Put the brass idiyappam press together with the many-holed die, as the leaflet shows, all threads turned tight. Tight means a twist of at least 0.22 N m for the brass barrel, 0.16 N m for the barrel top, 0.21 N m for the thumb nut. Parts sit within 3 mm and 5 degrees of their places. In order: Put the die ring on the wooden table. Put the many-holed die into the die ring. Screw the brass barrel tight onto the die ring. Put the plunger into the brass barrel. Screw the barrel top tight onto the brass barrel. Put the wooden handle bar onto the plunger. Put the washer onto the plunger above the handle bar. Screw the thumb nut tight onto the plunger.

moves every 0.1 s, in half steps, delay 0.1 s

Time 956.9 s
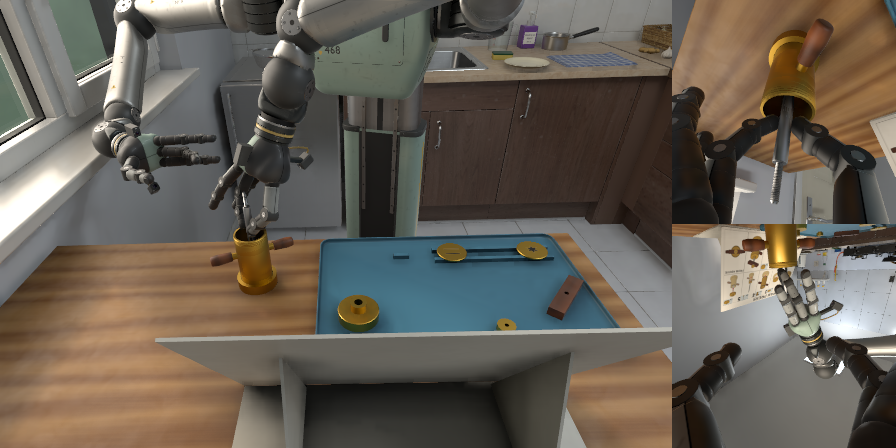C533 R419585432576500436564500576080t500450645i523602629m500548647r477602629e374535544 L459595399465591479562506422009t500515644i523422645m500489647r477422645e554501405

L502498501t500513500i500486492m500486499r500486492
Lt500513500i500486492m500488500r500483489
Lt500507500i500487491m500493500r500484489
Lt500503501i500488491r500487491
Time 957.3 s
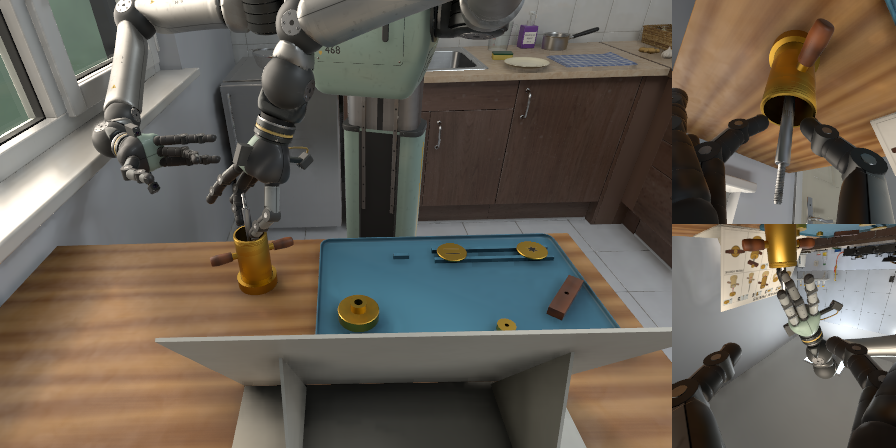C533 R419585432576500436564500576080t500450645i523602629m500548647r477602629e374535544 L459595400465591479562506422031t500525644i523410639m500477646r477409638e553501405

L506496501i500490492r500491494
L518488509
L532478517i500496497r500499499
L536474522t500499500r500499499
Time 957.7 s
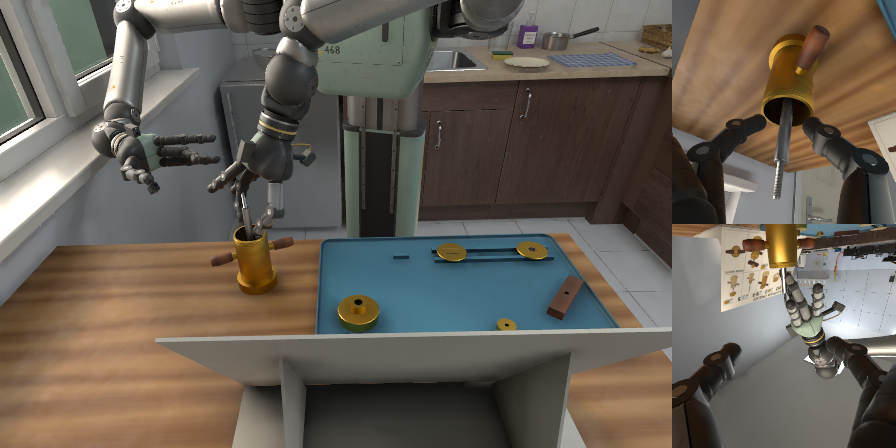C533 R419585432576500436564500576080t500450645i523602629m500548647r477602629e374535544 L461593401465591479563506422034t500527645i523399630m500476646r477399631e555501405

L533476520r500498498
L519486511
L507494503
Lt500499500r500497497
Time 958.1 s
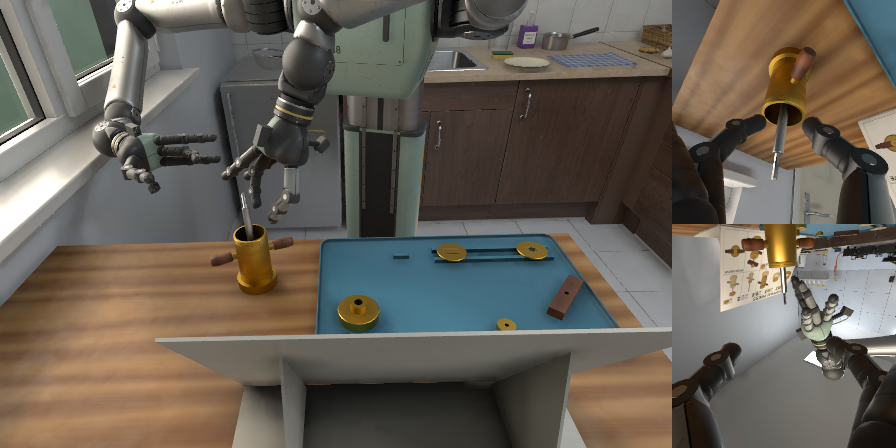C533 R419585432576500436564500576080t500450645i523602629m500548647r477602629e374535544 L466589404465591479562506422033t500527645i523397629m500476646r477400631e560498405

hold
Lm500500501
Lt500507503i500504504m500493503r500501501
Lt500523505i500512509m500478504r500508506
Lt500540503i500519513m500461502r500518512
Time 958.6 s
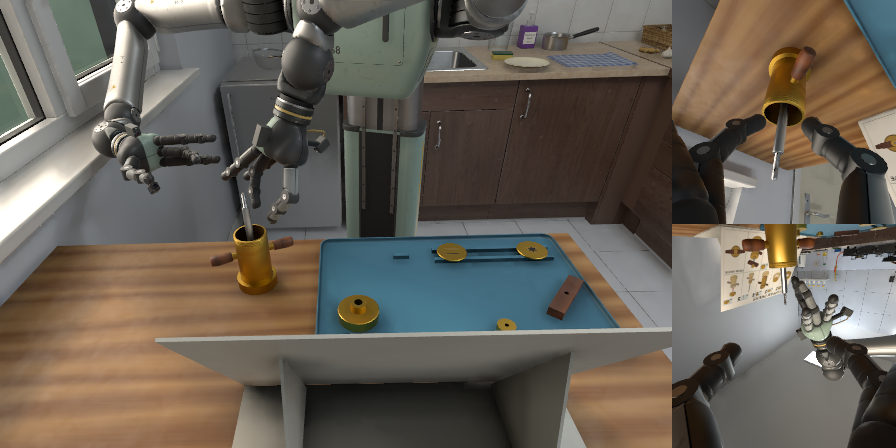C533 R419585432576500436564500576080t500450645i523602629m500548647r477602629e374535544 L466589404465591479562506422034t500527645i523398630m500474647r477400631e560498405

Lt500540499i500523514m500459499r500524514
Lt500533495i500519510m500472497
Lt500520494m500484496r500512505
hold
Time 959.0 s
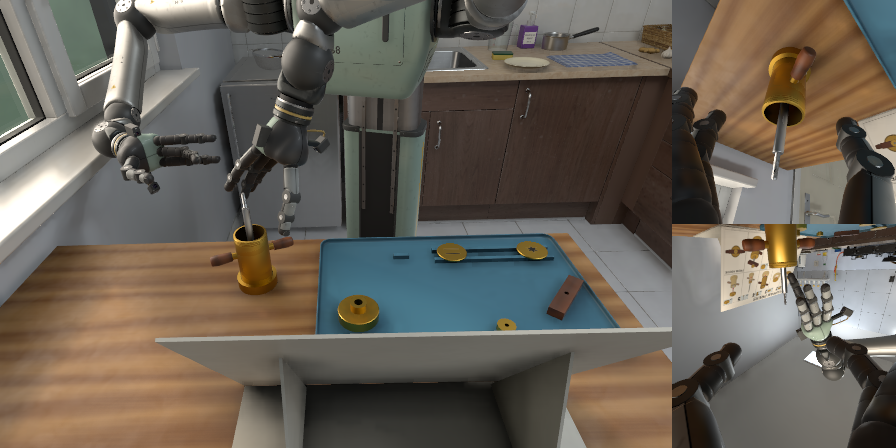C533 R419585432576500436564500576080t500450645i523602629m500548647r477602629e374535544 L466589404465591479562506422115t500565648i523420644m500433649r477421645e560498405

Lt500506498
L505498503t500500499i500502500m500500499r500502500
L521492503499504497500t500496500i500506500m500505500r500505500
L539486501496508494500t500491500i500508500m500508500r500508500e524480505
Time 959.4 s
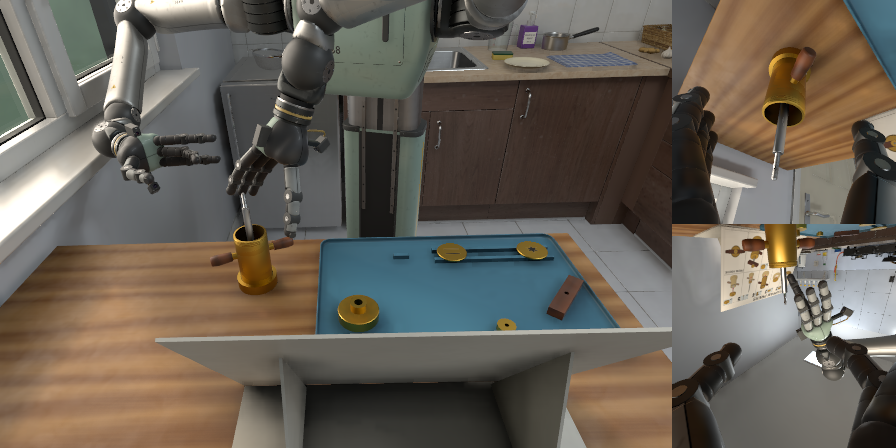C533 R419585432576500436564500576080t500450645i523602629m500548647r477602629e374535544 L466589404465591479562506422126t500575645i523426647m500427647r477427647e560498405

L562492486491514491500t500490500i500510500m500510500r500510500e542480505
L578506467485520490500t500489500i500510500m500510500r500510500e557492501
L578518453477524491500t500491500i500511500m500511500r500511500e556502498
L574526442474526490500t500493500i500511500m500511500r500511500
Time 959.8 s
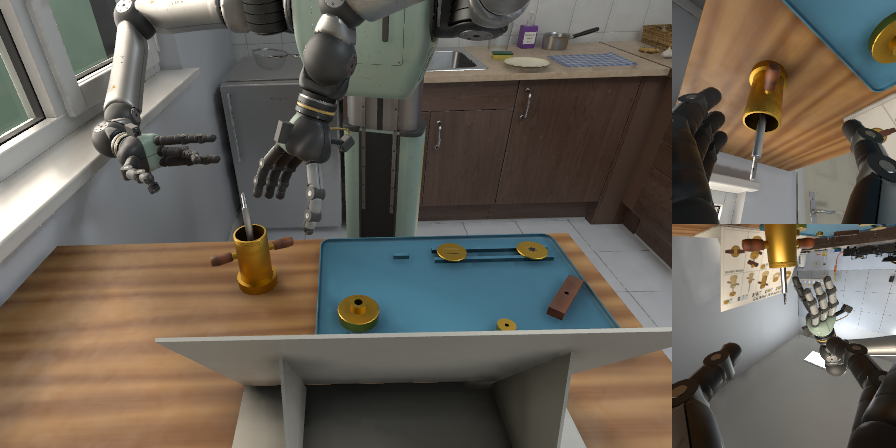C533 R419585432577500436564500577080t500450645i523602629m500548647r477602629e374535544 L478588400469592476554497416109t500565645i523438647m500438647r477438647e570494406

L565532438484528483500t500494500i500511500m500511500r500511500
L562538436496528476500t500494500i500509500m500504500r500504500
L555540440512528470500t500493500i500504500m500504500r500504500
L547540445525526466500t500492500i500503500m500503500r500504500
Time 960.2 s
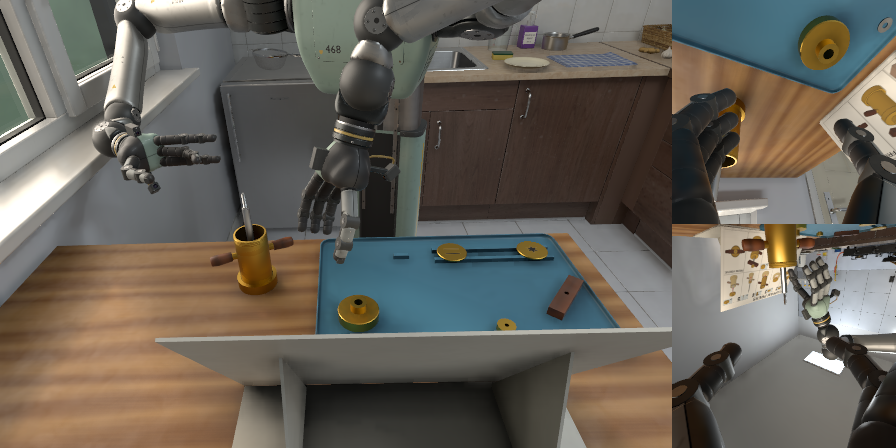C533 R419585432576500436564500576080t500450645i523602629m500548647r477602629e374535544 L493596386475593472533481408090t500557646i523450647m500450647r477449647e579497405

L539544452529522467500t500501500i500501500m500501500r500502500e439512493
L530546461526518473500t500494500i500506500m500506500r500506500
L520540476518514480500t500500499i500501500m500502500r500501500
L512532488510510489500t500496499e467532491
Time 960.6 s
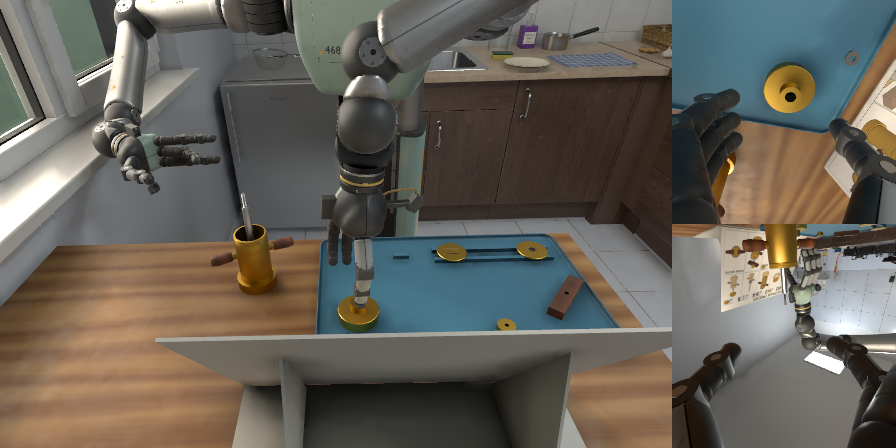C533 R419585432576500436564500576080t500450645i523602629m500548647r477602629e374535544 L502606376495600495514496401084t500553646i523453647m500452647r477452647e570500403

L508518497t500494500i500502500m500502500r500503500e486524493
L506506501500500500500t500486500i500506500m500506500r500507500
Lt500500499i500499500m500499500r500499500
L501498503500500500500t500502500r500497500
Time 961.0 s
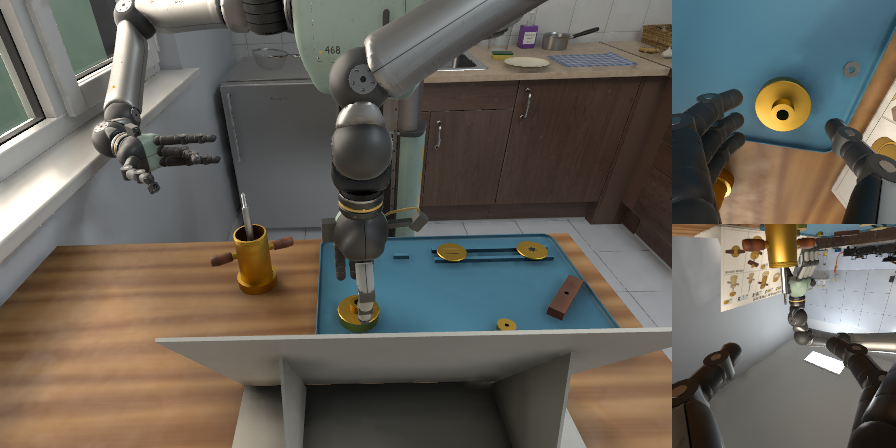C533 R419585432576500436564500576080t500450645i523602629m500548647r477602629e374535544 L504610375500600500510500400074t500547645i523456647m500455647r477456647e566504402

hold
L502500501t500503500
hold
hold
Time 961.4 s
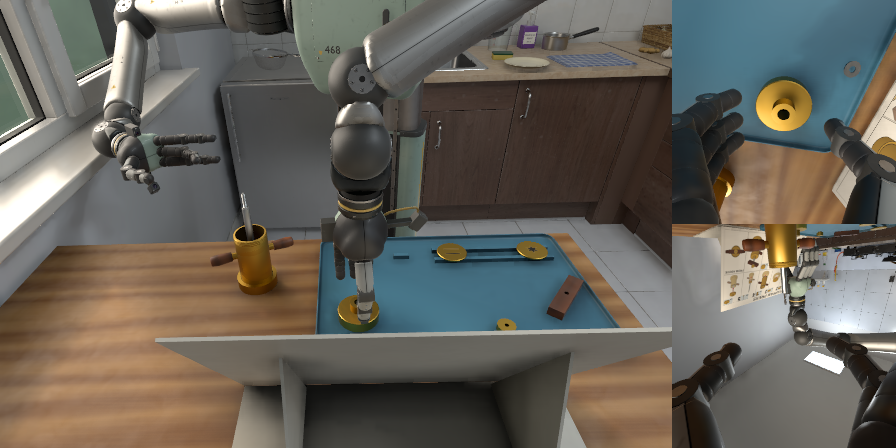C533 R419585432576500436564500576080t500450645i523602629m500548647r477602629e374535544 L503610375500600500510500400077t500548645i523454647m500453647r477453647e566504402

L503514504
L500530504
L501536503
L502536501
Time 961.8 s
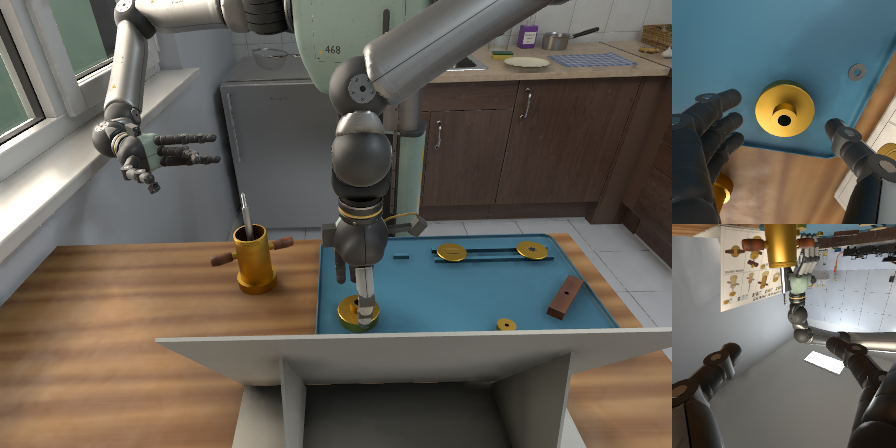C533 R419585432576500436564500576080t500450645i523602629m500548647r477602629e374535544 L503614375500600500510500400078t500549645i523453647m500453647r477453647e565506402

L502528501
L504516502
L504506502
hold
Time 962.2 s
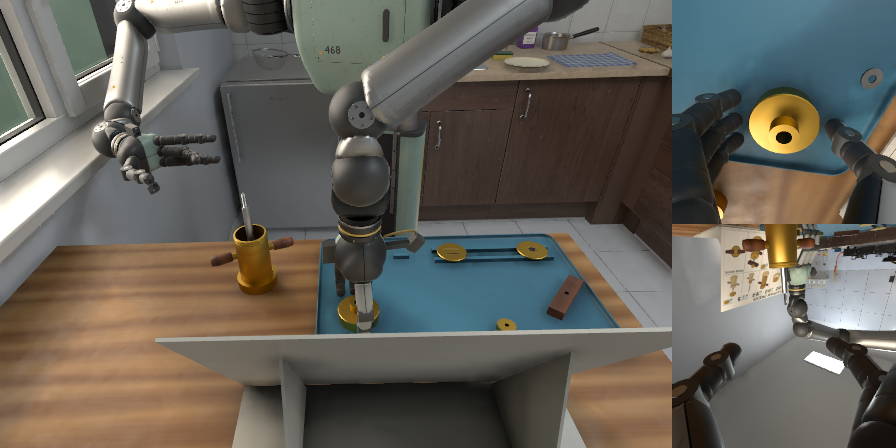C533 R419585432576500436564500576080t500450645i523602629m500548647r477602629e374535544 L503620375500600500510500400078t500549645i523453647m500453647r477453647e564510401

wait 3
L501500503
hold
hold
L502498501
hold
hold
Lt500496500i500503500m500503500r500503500
Lt500494500i500504500m500504500r500505500
Lm500504500
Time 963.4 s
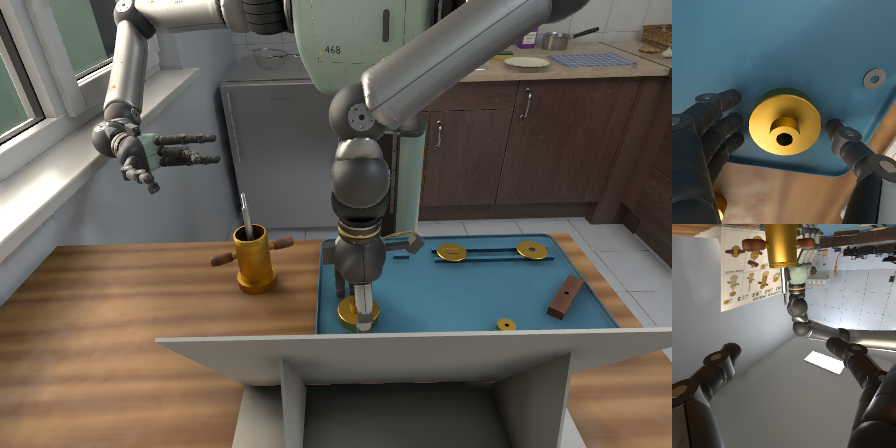C533 R419585432576500436564500576080t500450645i523602629m500548647r477602629e374535544 L503621375500600500510500400077t500548645i523454647m500453647r477453647e564511401

Li500504500m500505500r500505500
Lt500496500i500504500m500505500r500505500
Lt500496500i500505500m500505500r500505500
Lt500496500i500505500m500505500r500505500
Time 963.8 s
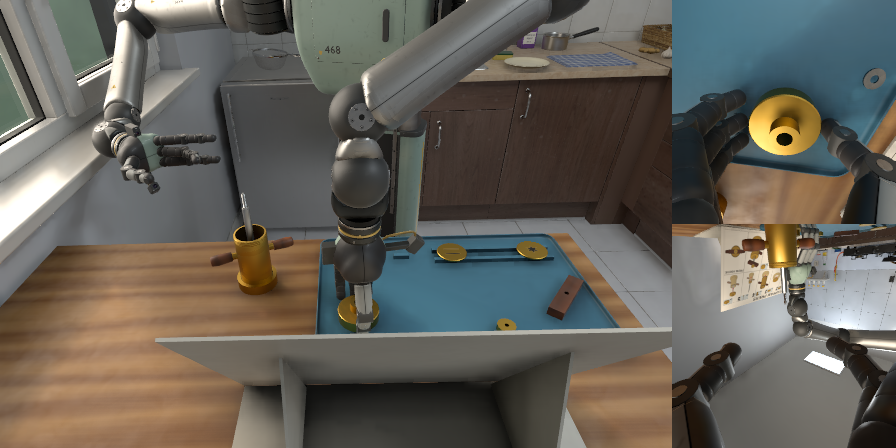C533 R419585432576500436564500576080t500450645i523602629m500548647r477602629e374535544 L503621375500600500510500400067t500543645i523458647m500459647r477459647e564511401

Lt500501500i500505500m500505500r500505500
Lt500501500i500505500m500500499r500505500
Li500505500r500505500
Li500505500r500505500
